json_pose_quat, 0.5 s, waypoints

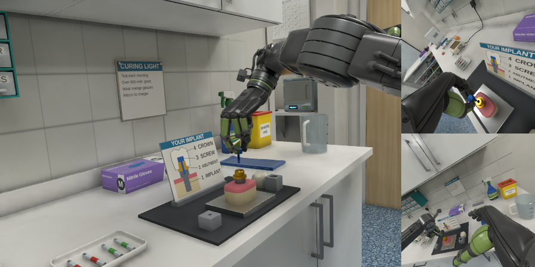R 479 -145 358, 9 89 -45, 99 -11 -2, 96, tips 15 -12 123, 21 106 124, 4 106 125, -13 107 122, -28 104 102. L 599 244 148, -1 0 -100, -14 -99 0, 11, tips 15 -34 124, 24 -61 125, 6 -59 125, -10 -43 56, -22 -42 51. Camera 78 753 292, 79 -60 -14, -61 -79 -7
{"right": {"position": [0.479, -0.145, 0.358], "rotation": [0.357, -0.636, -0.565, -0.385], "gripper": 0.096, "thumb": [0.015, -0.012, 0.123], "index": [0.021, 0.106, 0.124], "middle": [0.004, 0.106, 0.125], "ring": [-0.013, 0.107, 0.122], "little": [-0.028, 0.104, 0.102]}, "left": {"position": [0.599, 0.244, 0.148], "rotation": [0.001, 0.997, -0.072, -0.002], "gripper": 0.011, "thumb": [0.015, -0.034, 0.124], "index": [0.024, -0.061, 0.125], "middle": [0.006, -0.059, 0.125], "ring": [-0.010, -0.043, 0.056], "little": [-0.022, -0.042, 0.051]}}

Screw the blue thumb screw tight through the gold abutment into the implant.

{"right": {"position": [0.479, -0.145, 0.357], "rotation": [0.357, -0.637, -0.565, -0.385]}, "left": {"position": [0.598, 0.245, 0.142], "rotation": [0.002, 0.997, -0.072, -0.003], "gripper": 0.000, "thumb": [0.016, -0.042, 0.121], "index": [0.023, -0.056, 0.123], "middle": [0.006, -0.056, 0.123], "ring": [-0.011, -0.043, 0.055], "little": [-0.021, -0.041, 0.051]}}
